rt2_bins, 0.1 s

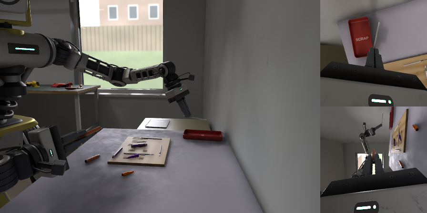R 393 -109 140, 22 97 10, 20 5 -98, 8. L 584 351 117, 45 1 -90, -25 -96 -13, 2. Base. Camera 780 -617 334, -31 93 -19, 95 31 0

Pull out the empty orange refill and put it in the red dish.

0 128 128 128 128 128 128 254 133 137 122 122 128 141 255 128 128 128
